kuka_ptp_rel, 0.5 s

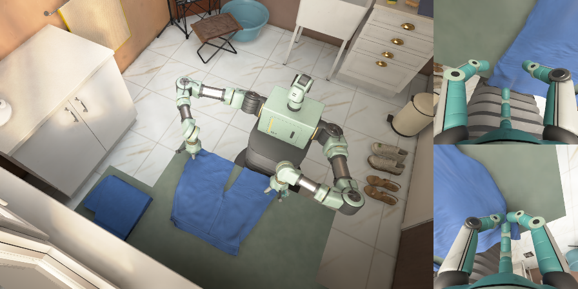R joints 117 78 -118 123 -119 104 -19, 362 -400 818, 0 0 -100, -86 -50 0, 2, tips 0 -11 146, 10 4 145, -5 3 146. L joints 102 29 -92 128 -112 104 28, 362 89 859, 0 -1 -100, 79 -61 0, 65, tips 0 41 147, 35 -20 146, -35 -20 147. Torso joints 215. Base. Camera 929 46 2183, -44 -23 -87, -47 88 0

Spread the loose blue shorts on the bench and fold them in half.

R: GRIP(32.5)
L: PTP_REL {A1 -3.04, A2 -0.96, A3 -2.14, A4 0.11, A5 -3.37, A6 -1.86, A7 1.53}
L: GRIP(71.3)
L: SET_thumb({thumb_x 0.0, thumb_y 1.0, thumb_z 0.0})
L: SET_index({index_x 2.0, index_y -0.3, index_z 0.0})
L: SET_middle({middle_x -2.6, middle_y -0.7, middle_z 0.0})
